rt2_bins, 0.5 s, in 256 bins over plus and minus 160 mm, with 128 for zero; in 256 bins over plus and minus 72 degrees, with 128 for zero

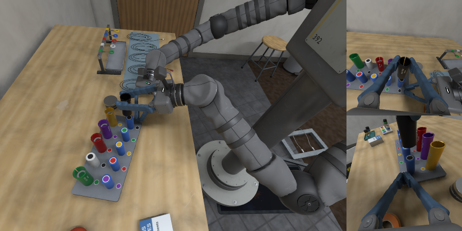R 670 37 31, 26 83 -49, 95 -30 0, 0. L 711 66 168, 91 -20 -37, -22 -98 0, 24. Camera 629 418 563, -14 -59 -79, -99 8 11

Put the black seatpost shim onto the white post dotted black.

0 128 128 128 128 128 128 255 173 190 128 129 131 128 215
